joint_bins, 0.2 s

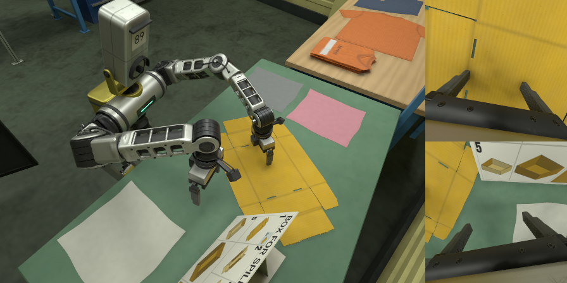R joints 134 28 -122 63 -53 101 -152, 506 -231 1013, 0 0 -100, 0 -100 0, 110. L joints 114 7 -126 55 -61 78 -96, 589 106 836, 12 12 -99, 71 -71 0, 110. Torso joints 218. Base. Camera 674 -552 1622, -28 59 -76, 89 45 2

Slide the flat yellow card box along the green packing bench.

128 128 128 128 128 128 128 255 135 139 126 150 127 124 142 255 128 128 128 128
